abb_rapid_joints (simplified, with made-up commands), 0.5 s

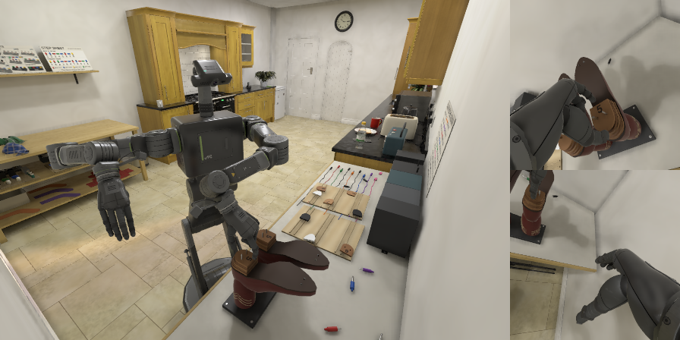R joints 99 108 -82 137 -98 70 -150, 299 -399 325, 0 0 -100, 100 1 0, 96, tips 15 -12 123, 21 106 124, 4 106 125, -13 107 122, -28 104 102. L joints 90 -12 -94 64 55 -96 102, 519 -121 248, 1 1 -100, -89 -45 -1, 41, tips 15 -8 124, 15 -84 125, 6 -45 63, -10 -43 56, -22 -42 51. Torso joints 399. Base. Camera 987 -370 778, -76 47 -44, 53 85 0
T_ROB_R: MoveAbsJ [98.5,107.9,-81.9,136.7,-98.2,70.4,-149.5], v10, fine, tool0;
T_ROB_R: g_MoveTo 96.0;
T_ROB_R: Set_thumb [14.9,-12.0,123.1];
T_ROB_R: Set_index [21.1,105.7,124.2];
T_ROB_R: Set_middle [4.0,106.3,125.3];
T_ROB_R: Set_ring [-12.5,106.7,121.6];
T_ROB_R: Set_little [-28.1,104.4,102.2];
T_ROB_L: MoveAbsJ [90.3,-12.1,-93.8,64.4,55.3,-95.6,102.4], v10, fine, tool0;
T_ROB_L: g_MoveTo 41.4;
T_ROB_L: Set_thumb [14.8,-7.8,124.2];
T_ROB_L: Set_index [14.8,-83.7,125.2];
T_ROB_L: Set_middle [6.3,-44.7,63.2];
T_ROB_L: Set_ring [-9.7,-42.5,55.9];
T_ROB_L: Set_little [-21.8,-41.7,51.5];
Set_torso [398.9];
Set_base [0.0,0.0,0.0];

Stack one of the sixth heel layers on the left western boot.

T_ROB_R: MoveAbsJ [98.8,107.7,-81.3,136.6,-97.6,71.1,-149.6], v10, fine, tool0;
T_ROB_L: MoveAbsJ [93.6,7.2,-90.2,86.2,56.8,-100.9,103.1], v300, fine, tool0;
T_ROB_L: g_MoveTo 47.1;
T_ROB_L: Set_thumb [14.7,-4.9,124.1];
T_ROB_L: Set_index [14.8,-89.4,125.2];
T_ROB_L: Set_middle [6.3,-43.5,73.1];
T_ROB_L: Set_ring [-9.7,-40.4,63.4];
T_ROB_L: Set_little [-21.3,-39.9,57.1];
Set_torso [395.0];
Set_base [-0.1,0.2,0.0];
